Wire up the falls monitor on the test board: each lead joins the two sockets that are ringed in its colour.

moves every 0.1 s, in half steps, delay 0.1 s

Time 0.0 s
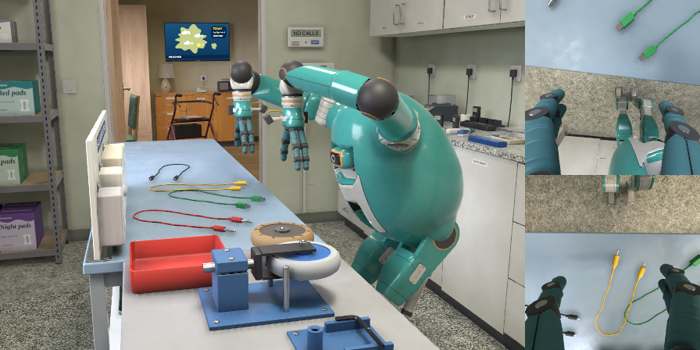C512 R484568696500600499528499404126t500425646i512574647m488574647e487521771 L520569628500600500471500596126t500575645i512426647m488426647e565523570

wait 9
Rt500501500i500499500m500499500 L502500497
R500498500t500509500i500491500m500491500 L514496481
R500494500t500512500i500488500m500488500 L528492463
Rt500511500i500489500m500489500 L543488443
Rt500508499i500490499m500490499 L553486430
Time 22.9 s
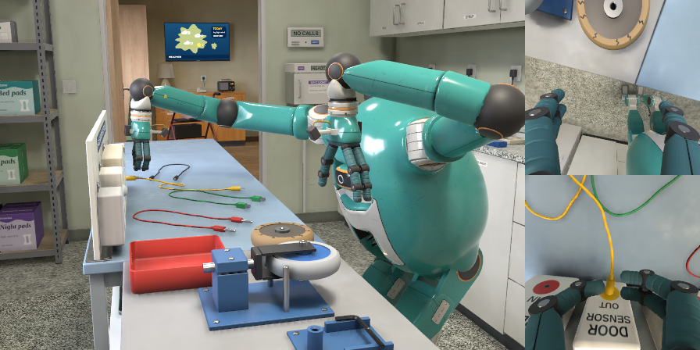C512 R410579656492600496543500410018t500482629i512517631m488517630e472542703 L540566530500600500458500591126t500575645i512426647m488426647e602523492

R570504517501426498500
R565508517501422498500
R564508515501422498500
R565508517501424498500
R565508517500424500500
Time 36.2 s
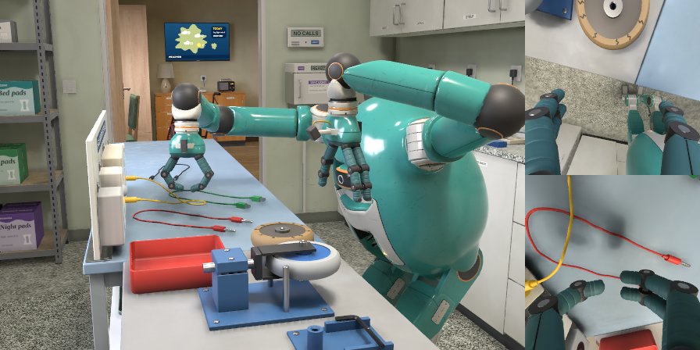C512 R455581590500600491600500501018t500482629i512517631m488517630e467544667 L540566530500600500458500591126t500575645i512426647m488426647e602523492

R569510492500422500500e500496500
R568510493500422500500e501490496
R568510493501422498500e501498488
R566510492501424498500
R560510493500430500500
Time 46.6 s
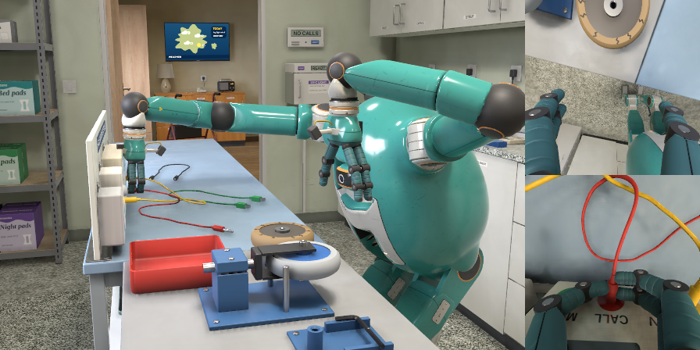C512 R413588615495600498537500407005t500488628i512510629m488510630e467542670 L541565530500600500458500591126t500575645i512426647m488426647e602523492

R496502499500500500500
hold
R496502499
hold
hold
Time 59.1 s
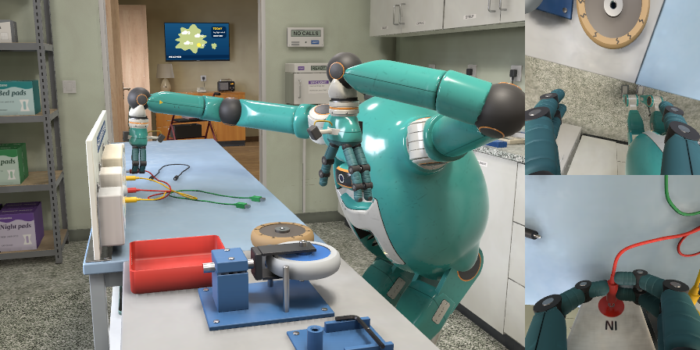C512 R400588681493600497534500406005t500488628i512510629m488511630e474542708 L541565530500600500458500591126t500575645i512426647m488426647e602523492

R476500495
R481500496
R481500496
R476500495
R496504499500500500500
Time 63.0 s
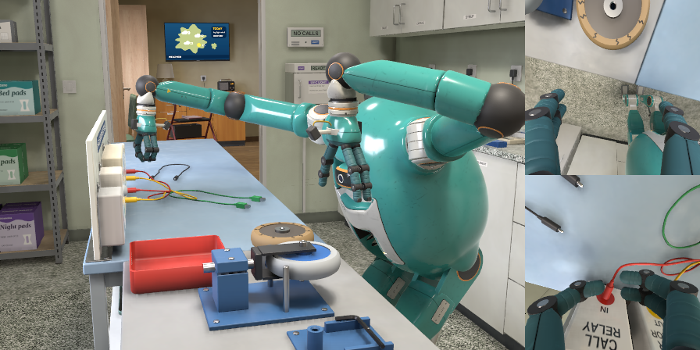C512 R407579686493600495564501423019t500481629i512517631m488518630e479537717 L540566530500600500458500591126t500575645i512426647m488426647e602523492

R497516570500432500500
R491518571502432501500
R489518572502432501500
R489516567503436500500
R491514558503444500500
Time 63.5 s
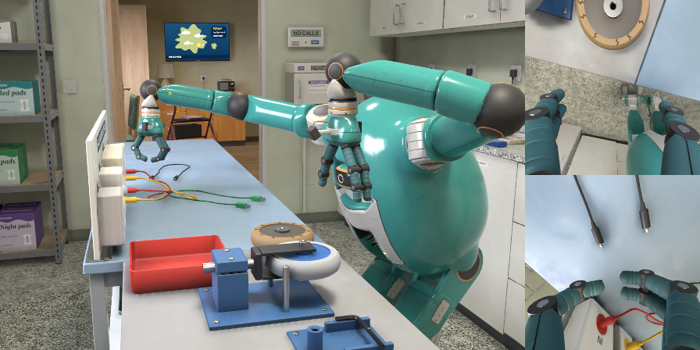C512 R406583705497600491597501477019t500481629i512517630m488518630e481539721 L540566530500600500458500591126t500575645i512426647m488426647e602523492

R493510545502456501500
R496508532502468501500
R497504518502482501500
hold
R500500500
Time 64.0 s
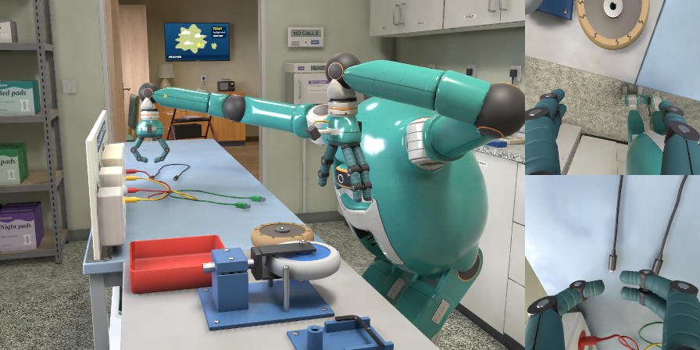C512 R405586716500600491599501513019t500481629i512517630m488518630e478540717 L540566530500600500458500591126t500575645i512426647m488426647e602523492

hold
R500502500t500495500i500505500m500504500
R499512504
R498522509500502500500m500504500
R499534512501504498500
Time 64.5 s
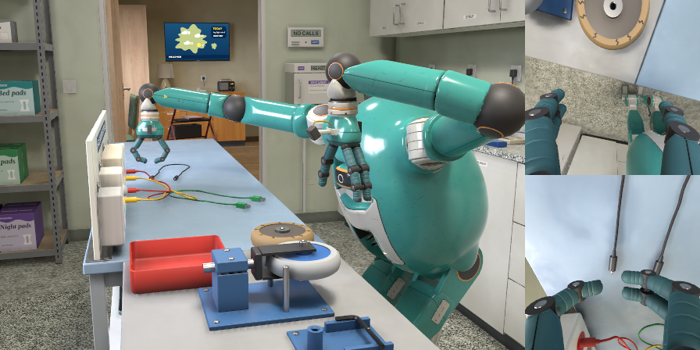C512 R405587716500600491599501514025t500478629i512520631m488520630e479540717 L540566530500600500458500591126t500575645i512426647m488426647e602523492

R500542513501506498500
R500544510
R500542510500504500500
R499534504
R499524502
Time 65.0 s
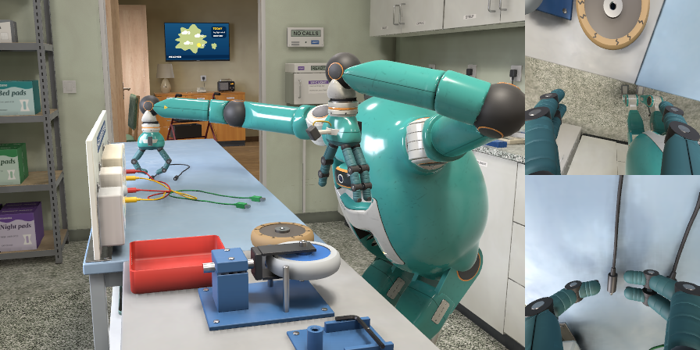C512 R405598719501600491600500510028t500476629i512522631m488522630e479545718 L540566530500600500458500591126t500575645i512426647m488426647e602523492

hold
hold
R500500500t500502500m500499500
R500504500t500506500i500495500m500495500
hold
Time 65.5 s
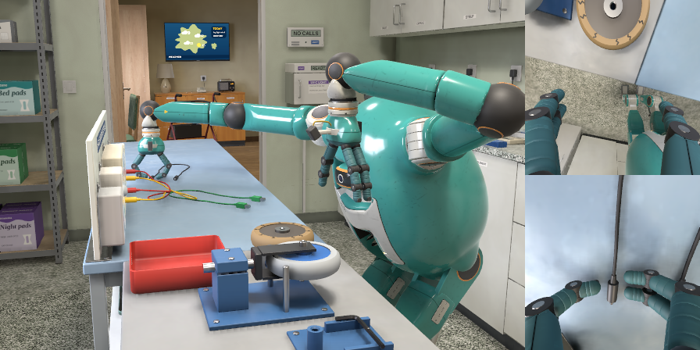C512 R405601719501600491600500509027t500477629i512522630m488522630e479546718 L540566530500600500458500591126t500575645i512426647m488426647e602523492

R500504500m500495500
Rt500502501i500496501m500495500
Rt500502500i500496501m500495500
Rt500503500i500496501m500495500
Rt500504500i500496501m500495500
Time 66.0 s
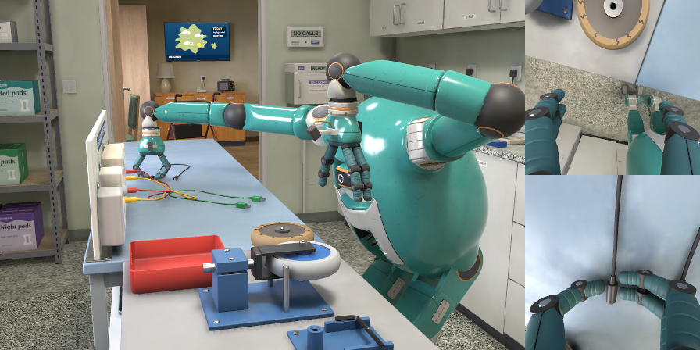C512 R405601719501600491600500509014t500483629i512515630m488514630e479546718 L540566530500600500458500591126t500575645i512426647m488426647e602523492

Rt500504500i500496501m500495500
Rt500499500i500496501m500499500
Rt500500499i500501501
Rt500508495i500495497m500493496
Rt500516490i500490494m500487492
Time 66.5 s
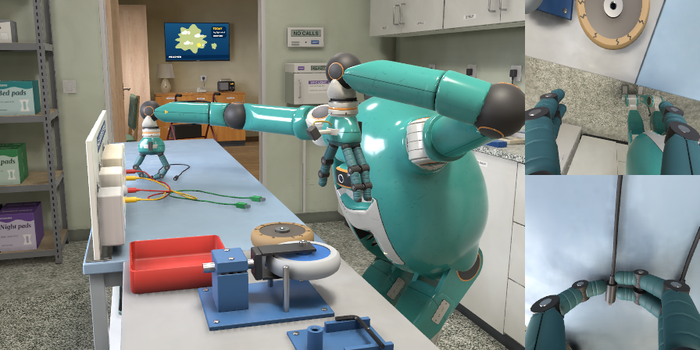C512 R405601719501600491600500509010t500484629i512511630m488511631e479546718 L540566530500600500458500591126t500575645i512426647m488426647e602523492

Rt500520486i500485491m500483489
Rt500519487i500484491m500482489
hold
R500496500
R500472500t500519487
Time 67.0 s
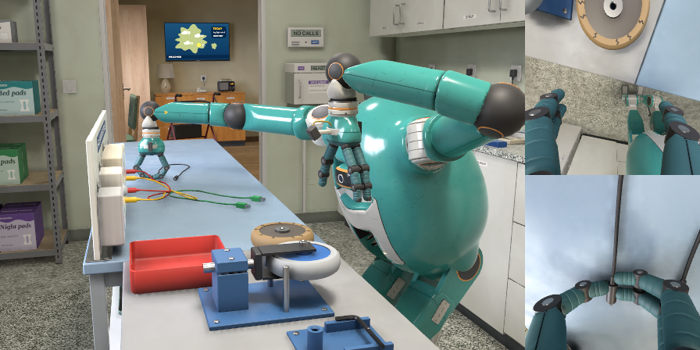C512 R405601719501600491600500509005t500488628i512510629m488510630e479546718 L540566530500600500458500591126t500575645i512426647m488426647e602523492

R500442497500502500500
R506416479500516500500
R511408453500532500500
R519438419498542499500
R524476388498548499500
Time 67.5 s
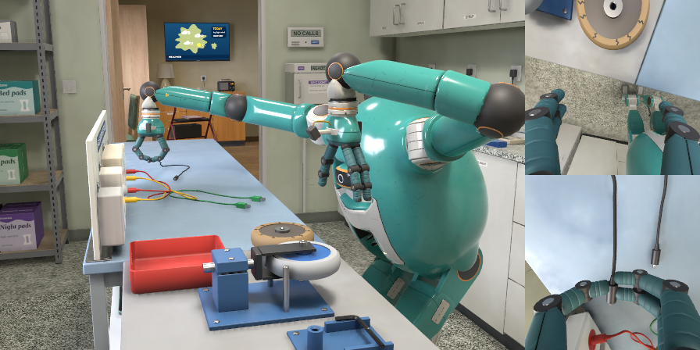C512 R406583712499600492600501493005t500488628i512510629m488510630e480539719 L540565530500600500458500591126t500575645i512426647m488426647e602523492

R528496376498550499500
R528500373498550499500
R528502373498552499500
R528502373497552500500e482500474 Le500500500
R528502373497550500500e477500465
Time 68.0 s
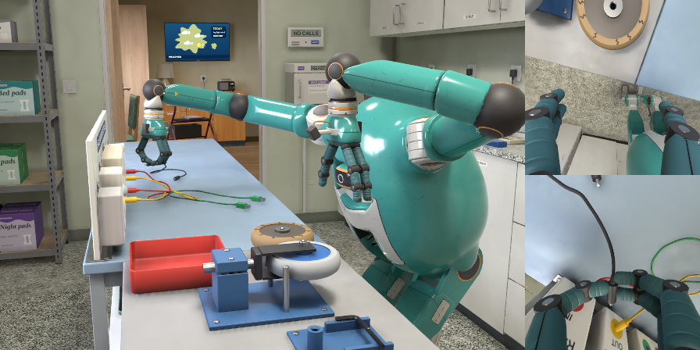C512 R414582678495600493585501448005t500488628i512510629m488510630e481539720 L540566530501600500458500591126t500575645i512426647m488426647e602523492

R527500375497550498500
R527502375497552498500
R527502375498552499500
R527500375498552499500
R527500375498548499500
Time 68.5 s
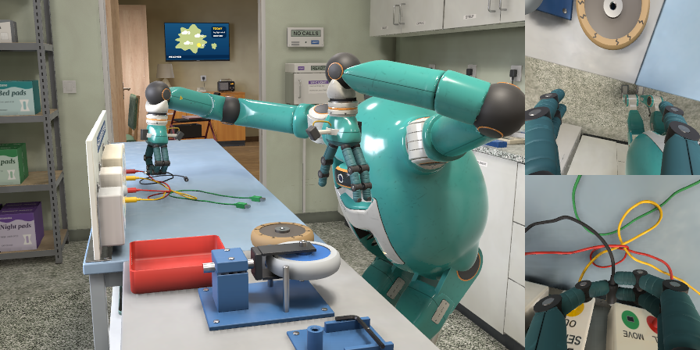C512 R422582644492600496552500414005t500488628i512510629m488510630e473540706 L540566530501600500458500591126t500575645i512426647m488426647e602523492

R527502375498530499500
R524502378
R517506388
R506514402
R487526435
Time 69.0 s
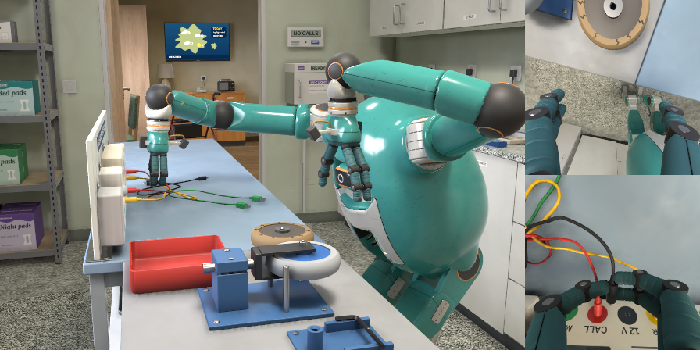C512 R429583611492600497536500407005t500488628i512510629m488510630e467542681 L540566530501600500458500591126t500575645i512426647m488426647e602522492

R473532467
R478522489
R493508500
hold
hold
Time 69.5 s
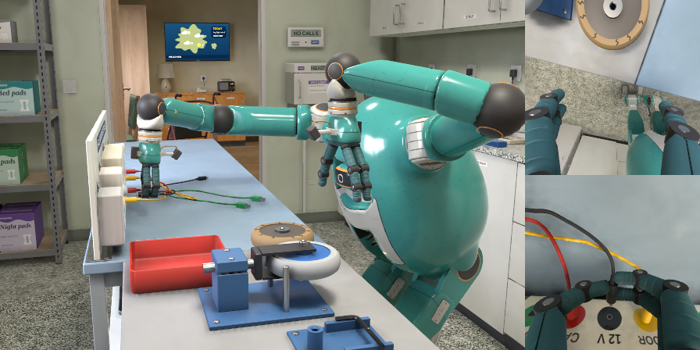C512 R425588604492600497536500407005t500488628i512510629m488510630e467544670 L540566530500600500458500591126t500575645i512426647m488426647e602523492

hold
R496500499500502500500
R491500498
R490498497
R488498496
R488500496
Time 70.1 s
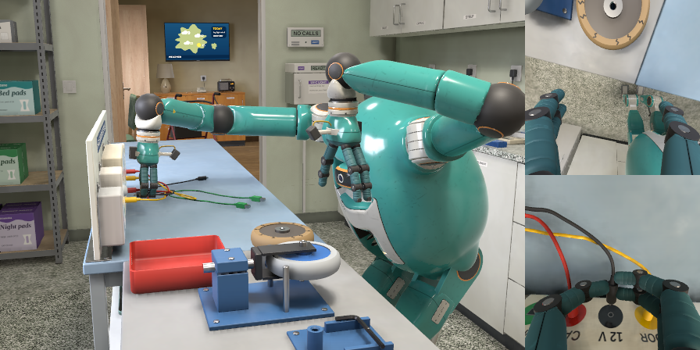C512 R423588604492600497535500406005t500488628i512510629m488510630e467544669 L540566530500600500458500591126t500575645i512426647m488426647e602523492

R490500497
R488500499502502501500
R488500499
R490500497
R490500497
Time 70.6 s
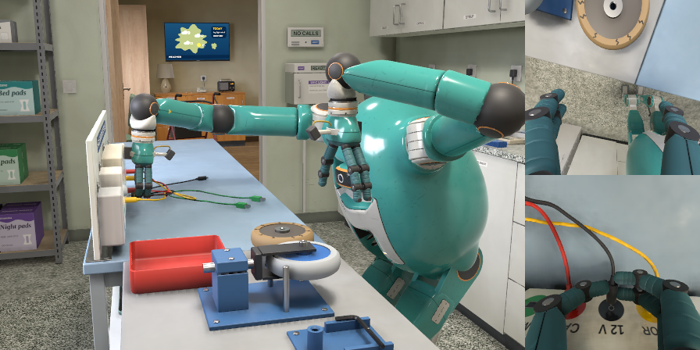C512 R420588603492600497534500406005t500488628i512510629m488510630e467543666 L540566530500600500458500591126t500575645i512426647m488426647e602523492

R488500499
R488500499
R488500499
R486500499
R482500497
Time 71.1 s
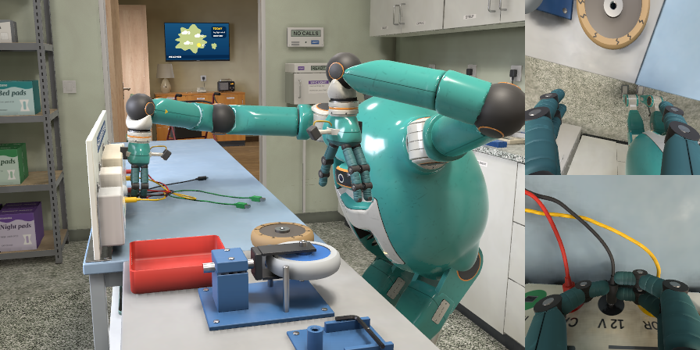C512 R418588603492600498534500406005t500488628i512510629m488511630e468543663 L540565530500600500458500591126t500575645i512426647m488426647e602523492

R480500497
R481500498
R478500499
R474500498
R496504499500500500500
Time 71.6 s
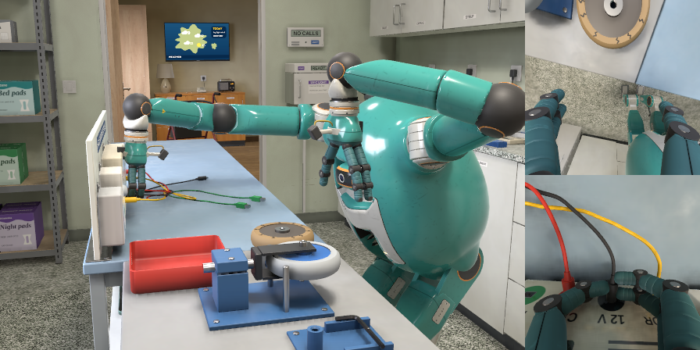C512 R417588602493600498535501406005t500488628i512510629m488510630e468542660 L541565530500600500458500591126t500575645i512426647m488426647e602523492

R497502500499500502500
hold
hold
hold
hold
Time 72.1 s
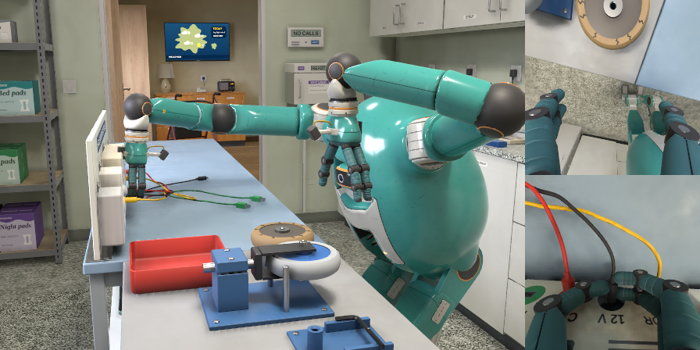C512 R417588602492600497535501406005t500488628i512510629m488510630e468543661 L540565530500600500458500591126t500575645i512426647m488426647e602523492

R498502499
hold
hold
hold
R500500500
hold
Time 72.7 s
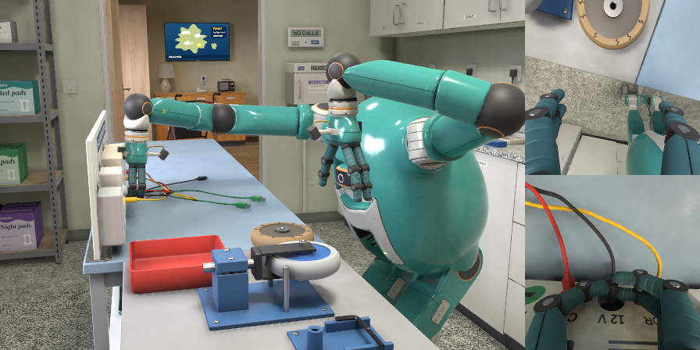C512 R417588602492600498534501406005t500488628i512510629m488510630e468543661 L540566530500600500458500591126t500575645i512426647m488426647e602523492

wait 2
Rt500519486i500484491m500481489
Rt500517488i500486492m500484490
Rt500508495i500495497m500493496
Rt500497500i500504500m500503499
Rt500494501i500507501m500506500
Rt500494501i500507501m500507500
Rt500495501
